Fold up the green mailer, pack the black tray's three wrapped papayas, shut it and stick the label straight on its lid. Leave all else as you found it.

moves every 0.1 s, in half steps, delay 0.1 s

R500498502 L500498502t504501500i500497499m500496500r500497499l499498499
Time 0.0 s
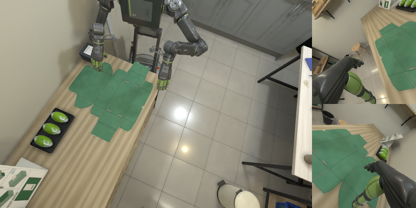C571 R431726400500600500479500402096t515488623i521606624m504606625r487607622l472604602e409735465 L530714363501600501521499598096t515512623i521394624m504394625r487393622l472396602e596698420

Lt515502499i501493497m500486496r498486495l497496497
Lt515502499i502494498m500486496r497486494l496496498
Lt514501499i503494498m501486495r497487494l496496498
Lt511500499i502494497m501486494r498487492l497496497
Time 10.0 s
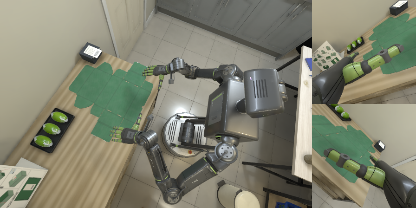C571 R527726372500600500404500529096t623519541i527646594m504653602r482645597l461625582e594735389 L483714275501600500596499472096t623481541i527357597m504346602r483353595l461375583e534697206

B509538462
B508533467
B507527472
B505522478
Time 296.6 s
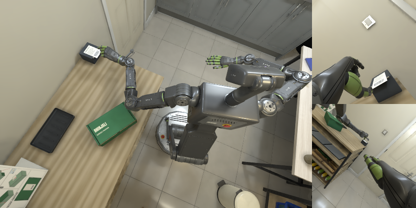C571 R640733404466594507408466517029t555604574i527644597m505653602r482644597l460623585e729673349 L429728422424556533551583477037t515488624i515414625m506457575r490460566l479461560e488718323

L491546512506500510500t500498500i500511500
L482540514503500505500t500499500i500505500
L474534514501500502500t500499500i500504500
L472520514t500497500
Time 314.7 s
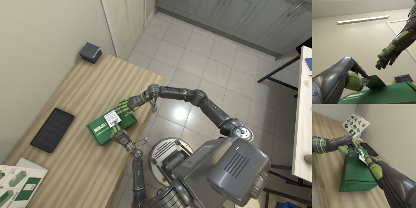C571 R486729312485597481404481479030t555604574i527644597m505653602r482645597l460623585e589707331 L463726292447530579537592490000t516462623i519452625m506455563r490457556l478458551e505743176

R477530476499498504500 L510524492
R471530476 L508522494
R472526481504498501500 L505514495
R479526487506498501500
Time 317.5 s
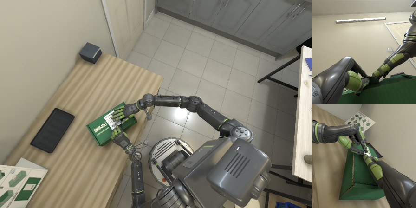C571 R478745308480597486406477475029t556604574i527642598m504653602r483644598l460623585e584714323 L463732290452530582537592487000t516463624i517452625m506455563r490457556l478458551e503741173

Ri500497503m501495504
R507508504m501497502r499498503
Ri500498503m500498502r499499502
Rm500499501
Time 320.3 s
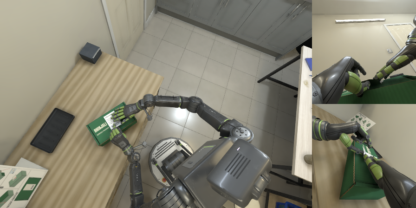C571 R478746308478597486407475474030t556603575i527642598m504654601r482645597l460623585e584715323 L462731290454530583536592487011t515473624i515437625m506457572r490459563l478460556e501739171

R505514503 L504502499m500500502
Ri500498502 L511500490t500504501r500500501l501500502
L519498480r500501501
Rr499496505 L525498473
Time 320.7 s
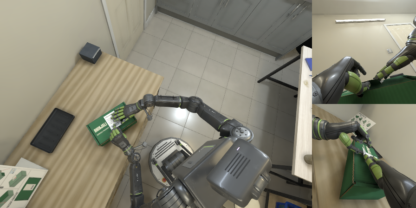C571 R478746308478597486407475474029t556604574i527642598m505654601r482645597l460623585e585715323 L463730288454530583536592487012t515474625i516437625m506457574r490459566l479461559e502738169

Rm500494507 L520496470
Ri500499501 L492490463t500501500
Rt493502501m500493507 L463482458t500495500
Rm500494506 L448476461t500493500
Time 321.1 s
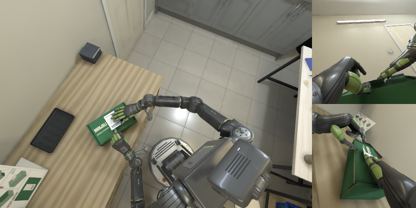C571 R478746308478597486407475474029t555604574i527642598m504654601r482646597l460623585e584715323 L462729280454530583536592487013t515475625i516437625m506457574r490460566l479460560e501733162

Rt492502500i499500500 L448470467e464454471
Rt493501500m500493507 L467478482
hold
Rt492502500
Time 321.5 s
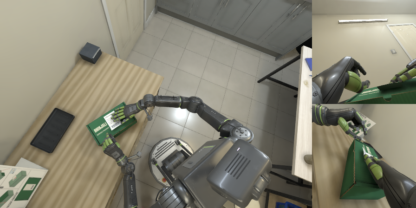C571 R478746308478597486407475474029t556604574i526642598m504654601r482646597l460623585e585715323 L454725275454530584536592487008t515470625i516437625m506457574r490460566l479460560e496727158

Rt492502500i500501500r500495505
Rt491502501
Rt491502501i500500499m501493508
L500500502
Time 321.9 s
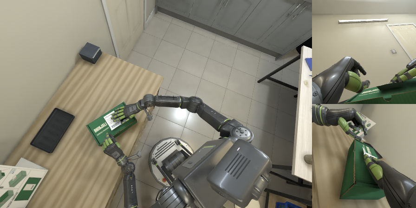C571 R478746308478597486407475474030t556603574i526643598m504654601r482645597l460623585e585715323 L454725275454530583536592487008t515470625i516437625m506457574r490460566l479460560e496727158

Rr501495505 L500502502
hold
Rt491503501
Rr501495506
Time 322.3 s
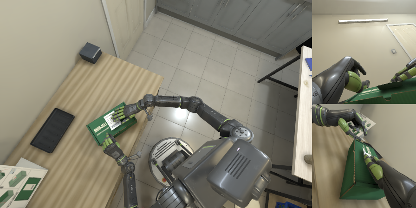C571 R478746308478597486407475474030t556603574i526643597m504654602r482645597l460623585e585715323 L454725275454530583536592487008t515470625i516437625m506457574r490460566l479460560e496727158

Rr500494506
R505502503498502489500r500495506 L489482493t500512499i499488500
R506480501497504489500 L470454478t500524499i499476500
R488472497495504488500 L455438464t500524500i499476500
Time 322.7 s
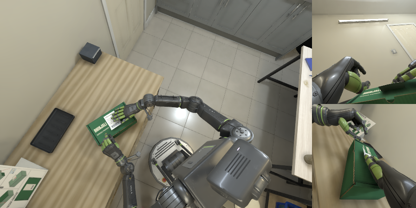C571 R478745308480597485406476474028t553605574i526643597m505652604r482643599l460623585e584715323 L452723274454530583536592487017t515476625i515430625m506457575r490460566l479460560e495726157

R462478489m500495505 L448436459t500515500i500486500
R455492483m499500499r500503496 L445440456e475432465
R474504488m499505494r500504495 L441446453e485440470
R497516497t499500500m499504496r500504495e495496497 L454460462e495460478
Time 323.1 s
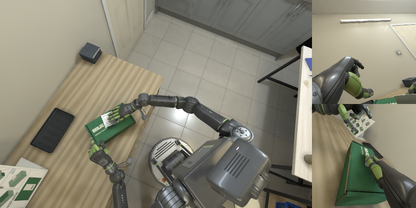C571 R471742306483597483405480476024t548606575i526643597m505647608r482642601l460623585e577710321 L440710265454530583536592487046t515495624i515411625m506457575r490460566l479460560e490713150

R506528501t500500499m500505495e503498505 L481478483
R505528503t502500500e501498502
R505520505t502499500r500499502e498498500
R503502505t501499501r500499502 L500498500
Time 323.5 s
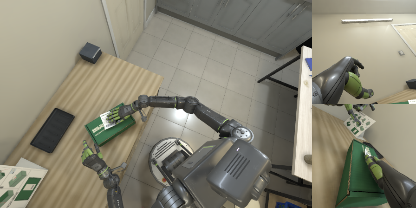C571 R471746306481597484406478476029t553605574i526643597m505656599r483648594l460623585e577710321 L435706262454530583536592487046t515496624i515411625m506457575r490460566l479460560e489708147

R503480503t501499501m499497504r499498503
R516470512m499497504r499497504
R539474528t502499500
R544490529r500499501 L506496499
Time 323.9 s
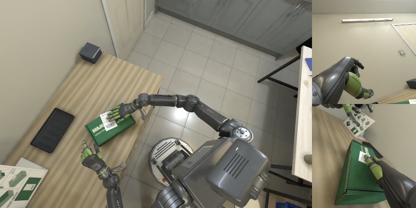C571 R473742308483597484405479476029t554604575i526643597m504653602r482645597l460623585e578708323 L434707262454530583537592487046t515496624i515411625m506457575r490460566l479460560e489708147

R527504515m500500499
R508518502t501500500
R499530498 L500500498500502500500
R500528498
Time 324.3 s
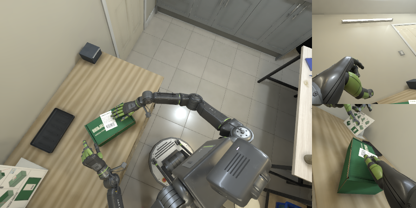C571 R477744311483597484405479476030t555604575i526643597m505654601r482645597l460623585e583710326 L435706262454530583536592487046t515496624i515411625m506457575r490460566l479460560e489708147

R504518499m500500501
R504502499m499497505
R502478499m499498503
R514468485m499496505r500496505
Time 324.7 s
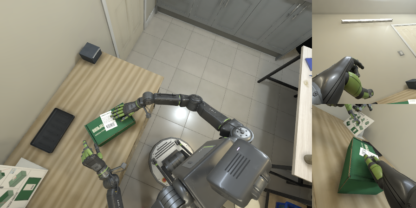C571 R477744311482597484405478476030t555604575i526643597m504655601r482646596l460623585e583711325 L435707262454530584536592487046t515496624i515411625m506457575r490460566l479460560e489708147

R536476455m500498502
R541492450m500499500r500499500
R525504471m500500499r500501499
R508516494e502502499
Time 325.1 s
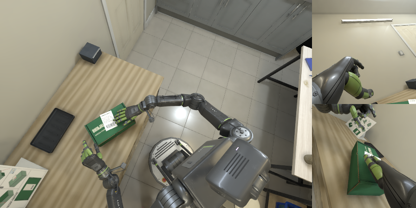C571 R483742303483597484405480476029t555604575i526643597m504652603r482644599l460623585e587712327 L435706261454530584536592487046t515496624i515411625m506457575r490460566l479460560e489708147

R502530500
R500528500
Rm500499502r500500499
R504500501m500499502r499499501
